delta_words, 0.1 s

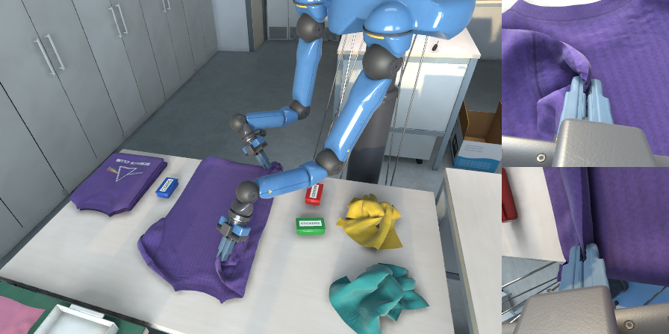R -2 885 1094, 49 70 -52, -71 67 23, 4. L -163 879 642, -43 75 -51, -77 0 64, 6. Base. Camera 1713, -5 63 78, 100 8 0

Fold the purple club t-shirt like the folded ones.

R left 4 down 1 away 1 tipaway 0 open 15 L left 5 down 1 away 1 tipaway 0 open 8 B500500500
